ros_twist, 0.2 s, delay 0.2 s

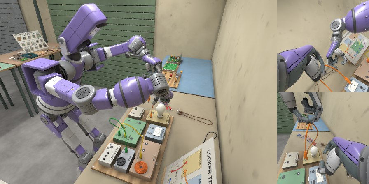R 608 -24 234, -33 18 -92, 52 86 -2, 14, tips 17 26 107, 18 68 108, 6 44 74, -10 40 66. L 572 44 334, 34 -20 -92, -84 37 -39, 0, tips 18 -40 107, 19 -53 109, 6 -45 63, -10 -43 56. Base. Camera 744 -697 694, -30 81 -50, 94 35 1

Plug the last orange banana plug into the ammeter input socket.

right_twist: {linear: {x: -0.089, y: 0.049, z: 0.001}, angular: {x: -0.15, y: 0.11, z: 0.00}}
right_gripper: {position: 0.014}
right_thumb: {thumb_x: 0.000, thumb_y: 0.000, thumb_z: 0.000}
right_index: {index_x: 0.000, index_y: 0.000, index_z: 0.000}
right_middle: {middle_x: 0.000, middle_y: 0.000, middle_z: 0.000}
right_ring: {ring_x: 0.000, ring_y: 0.000, ring_z: 0.000}
left_twist: {linear: {x: 0.000, y: 0.000, z: 0.000}, angular: {x: 0.00, y: 0.00, z: 0.00}}
left_gripper: {position: 0.000}
left_thumb: {thumb_x: 0.000, thumb_y: 0.000, thumb_z: 0.000}
left_index: {index_x: 0.000, index_y: 0.000, index_z: 0.000}
left_middle: {middle_x: 0.000, middle_y: 0.000, middle_z: 0.000}
left_ring: {ring_x: 0.000, ring_y: 0.000, ring_z: 0.000}
cmd_vel: {linear: {x: 0.000, y: 0.000}, angular: {z: 0.00}}
